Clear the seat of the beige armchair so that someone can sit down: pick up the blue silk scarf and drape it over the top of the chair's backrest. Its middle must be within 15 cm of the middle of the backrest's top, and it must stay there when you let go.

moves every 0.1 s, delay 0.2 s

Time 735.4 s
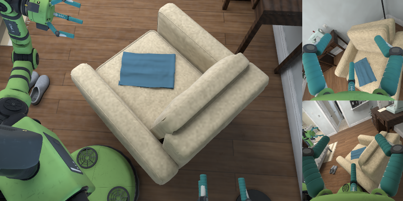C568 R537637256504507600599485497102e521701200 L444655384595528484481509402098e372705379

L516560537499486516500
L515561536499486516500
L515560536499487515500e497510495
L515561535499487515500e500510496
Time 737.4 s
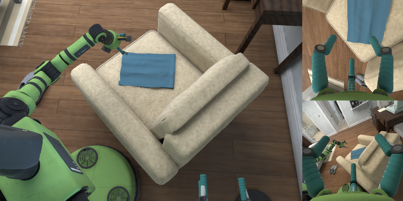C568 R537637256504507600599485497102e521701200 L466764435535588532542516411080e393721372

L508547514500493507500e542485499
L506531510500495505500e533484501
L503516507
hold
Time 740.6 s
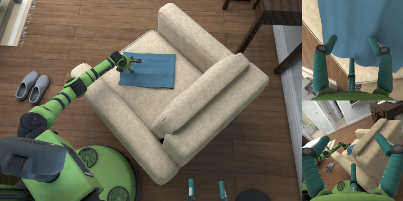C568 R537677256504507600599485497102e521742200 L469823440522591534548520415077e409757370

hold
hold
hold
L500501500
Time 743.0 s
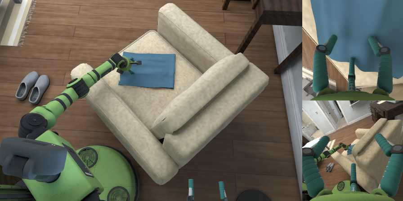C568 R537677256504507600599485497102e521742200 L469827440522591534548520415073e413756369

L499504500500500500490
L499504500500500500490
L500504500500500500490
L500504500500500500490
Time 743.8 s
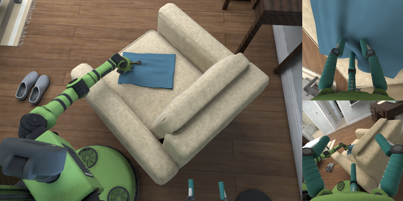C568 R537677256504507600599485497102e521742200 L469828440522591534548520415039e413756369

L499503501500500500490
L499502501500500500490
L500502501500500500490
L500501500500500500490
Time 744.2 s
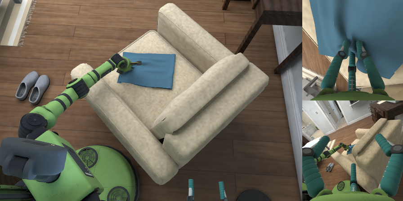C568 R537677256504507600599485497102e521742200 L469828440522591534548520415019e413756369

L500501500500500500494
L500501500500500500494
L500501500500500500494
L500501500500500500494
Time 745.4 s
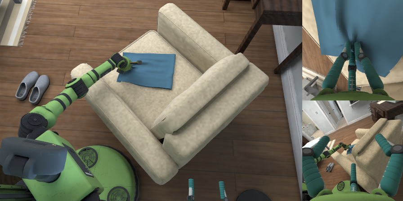C568 R537677256504507600599485497102e521742200 L469824440522591534548520415010e409757370

L509439493500502500500
L510434491500503500500
L512431490500503500500
L514431487500503501500e506481508
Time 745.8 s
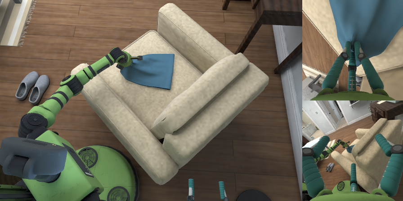C568 R537677256504507600599485497102e521742200 L472804437523591534546521414010e404754374

L517432485500504500500
L520434483500504500500
L522435482500505500500
L524436480500506500500
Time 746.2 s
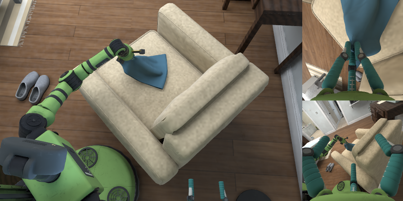C568 R537677256504507600599485497102e521742200 L477781433524591534543521412010e406747377

L524437479500506500500
L525439479500506500500e522464502
L525442479500507499500
L522449481501506499500
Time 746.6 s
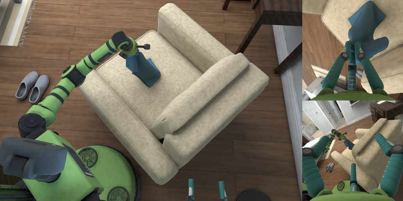C568 R537677256504507600599485497102e521742200 L485760425526591532537521410010e414737378

L518458483500506499500
L512472489
hold
L502496499500501500500
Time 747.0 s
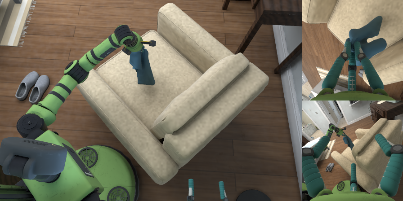C568 R537677256504507600599485497102e521742200 L492744419529591531532521408010e420727377

hold
hold
hold
hold
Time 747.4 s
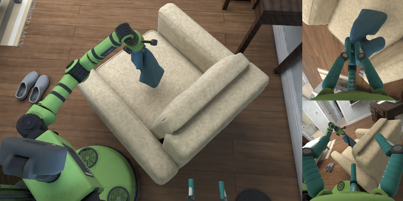C568 R537677256504507600599485497102e521742200 L492743419529591531531521407010e420726377

hold
L500500500500501500500
hold
hold
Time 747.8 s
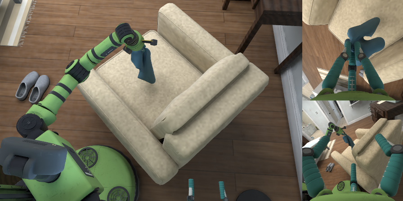C568 R537677256504507600599485497102e521742200 L492743419529591531531521407010e420726377

L507490494501502500500
L515480487501504499500
L526467478502507499500
L531460474502508498500
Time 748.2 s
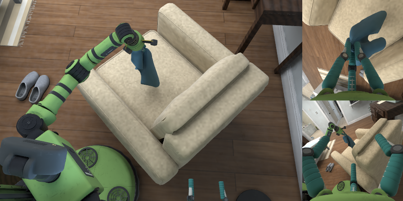C568 R537677256504507600599485497102e521742200 L494741418530590531529522407010e422725376

L536455470503510497500
L538453469503510496500
L540454466504511495500
L541455465504511494500
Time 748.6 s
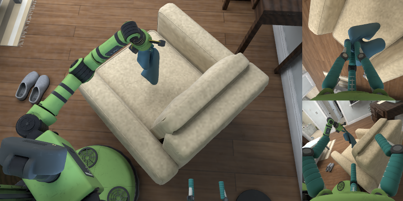C568 R537677256504507600599485497102e521742200 L507725407536588529519524405010e430715371

L542457463504511494500
L543459463504511493500
L544462461505510492500
L545465459506510491500
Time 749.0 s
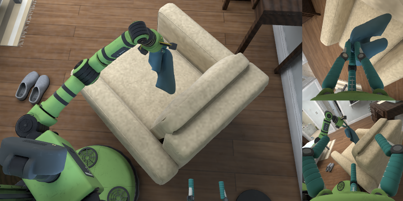C568 R537677256504507600599485497102e521742200 L521710394546584528509527404010e439703361

L546470457506511490500
L547474455505511490500
L548480453505511488500
L549484451506511486500
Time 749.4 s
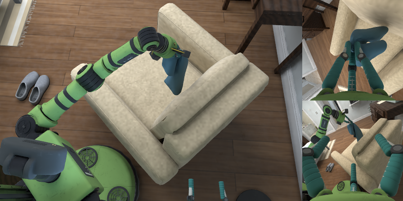C568 R537677256504507600599485497102e521742200 L534701381557578527502532405010e445694350

L549491449506512485500
L547497448505512485500
L545504447504511487500
L542511446503511489500
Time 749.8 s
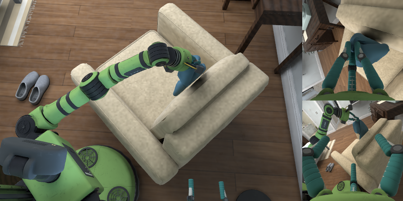C568 R537677256504507600599485497102e521742200 L552698362573565523495539408010e450695341

L538519445502511492500
L534527446501511494500
L529535449501510496500
L525541452501509497500
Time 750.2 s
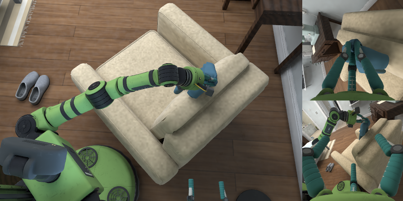C568 R537677256504507600599485497102e521742200 L564703345580558516489541410010e455700334

L520544458500507498500
L516542464500506499500e505521492
L511536472499505500500e503514495
L508528479499504500500
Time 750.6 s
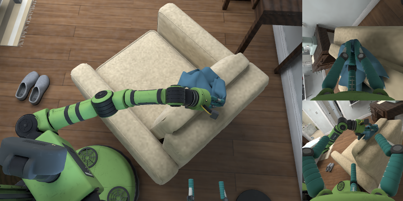C568 R537677256504507600599485497102e521742200 L571717330583555510482542411010e458709329

L504518487499503500500
hold
hold
hold
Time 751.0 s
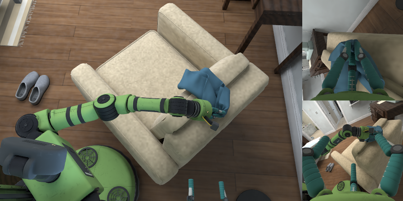C568 R537677256504507600599485497102e521742200 L573725324583555507479542412010e459712328

hold
hold
hold
hold
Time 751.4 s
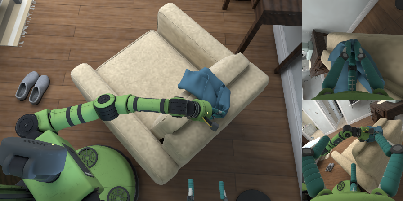C568 R537677256504507600599485497102e521742200 L573725325583555507479542412010e459712328

L500500500500501500531
L500500500500500501500
L500499500500500501540
L498498500
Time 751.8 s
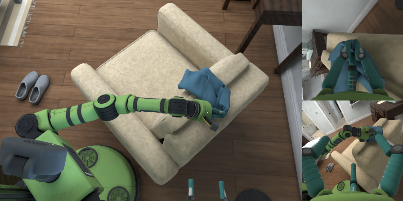C568 R537677256504507600599485497102e521742200 L573725324583556506479542412024e459711328

L496494501500500500510
L489487501
L483479501500500500510
L475469498
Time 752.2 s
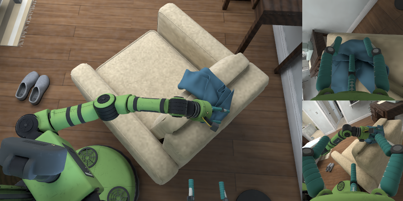C568 R537677256504507600599485497102e521742200 L572723324583556506479542412056e458711329

L470463497500500500515
L465457496500500502500
L462454496499500506517
L461454496499500510500
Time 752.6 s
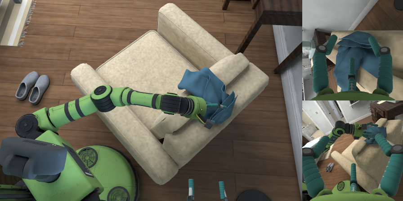C568 R537677256504507600599485497102e521742200 L561710324582557507478542412084e455709339

L463457495498500514512
L468464496499500515500
L474471496499500514500
L484482497499500509500
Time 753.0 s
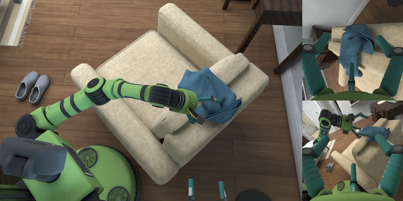C568 R537677256504507600599485497102e521742200 L549696323573568506473537411102e452697339

hold
hold
L500500500
hold
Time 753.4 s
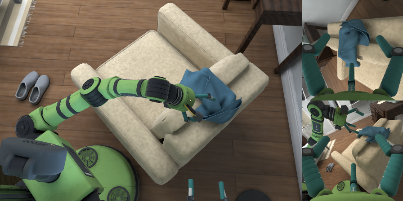C568 R537677256504507600599485497102e521742200 L546692323569572505471535411102e451691335

hold
hold
hold
hold
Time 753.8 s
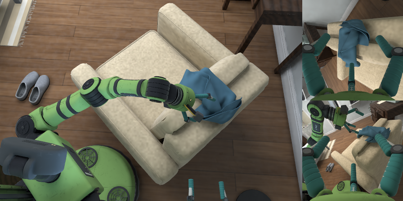C568 R537677256504507600599485497102e521742200 L546692322569572506471535411102e451691335

hold
hold
hold
hold
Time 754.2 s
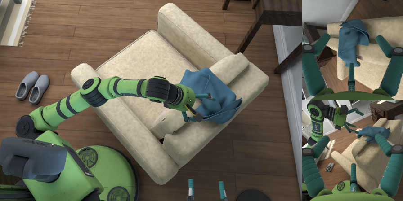C568 R537677256504507600599485497102e521742200 L546692322569572506471535411102e451691335

hold
hold
hold
hold
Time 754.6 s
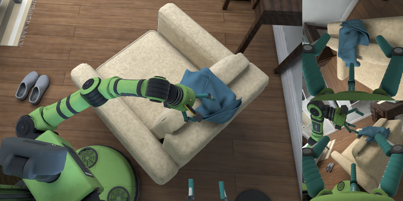C568 R537677256504507600599485497102e521742200 L546692322569572506471535411102e451691335

hold
hold
hold
hold
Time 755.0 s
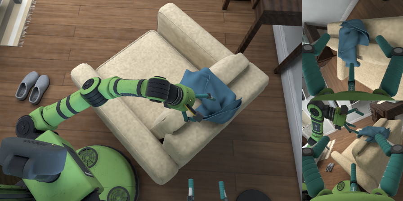C568 R537677256504507600599485497102e521742200 L546692322569572506471535411102e451691335

done
